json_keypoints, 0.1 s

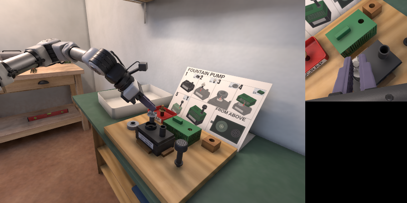R 759 -204 1028, 63 -31 -71, -45 -89 -1, 11. Base. Camera 464 -595 1259, 56 73 -39, 81 -59 4
{"arm": {"points": [683.2, -166.3, 1113.4, 766.4, -189.7, 1028.6, 752.3, -217.6, 1028.3]}, "base": [0.0, 0.0, 0.000]}

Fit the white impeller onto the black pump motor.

{"arm": {"points": [681.6, -165.5, 1094.9, 761.9, -193.6, 1009.6, 752.9, -211.7, 1009.4]}, "base": [-0.2, 0.1, 0.000]}
